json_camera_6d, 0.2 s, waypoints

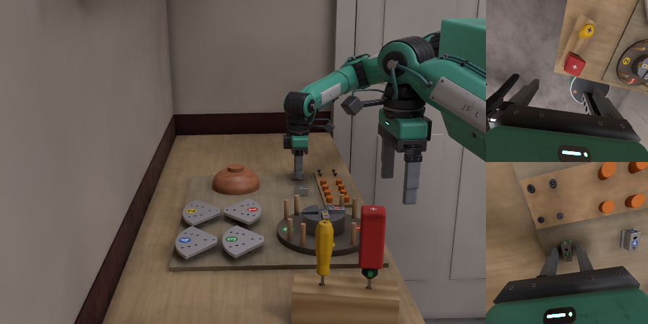R 167 29 1758, 2 95 32, -1 32 -95, 36. L 264 36 988, 2 95 32, -6 -32 94, 110. Base. Camera 635, -2 -95 -32
{"right": {"position": [0.167, 0.029, 1.758], "rotation": [1.000, -0.012, -0.017, -0.012, 0.323, -0.946], "gripper": 0.036}, "left": {"position": [0.264, 0.036, 0.988], "rotation": [-0.998, 0.043, -0.052, -0.063, -0.322, 0.945], "gripper": 0.110}, "base": [0.000, 0.000, 0.000]}

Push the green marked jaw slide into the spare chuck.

{"right": {"position": [0.167, 0.029, 1.757], "rotation": [1.000, -0.011, -0.017, -0.012, 0.323, -0.946], "gripper": 0.003}, "left": {"position": [0.263, 0.036, 0.988], "rotation": [-0.998, 0.042, -0.052, -0.063, -0.321, 0.945], "gripper": 0.110}, "base": [0.000, 0.000, 0.000]}
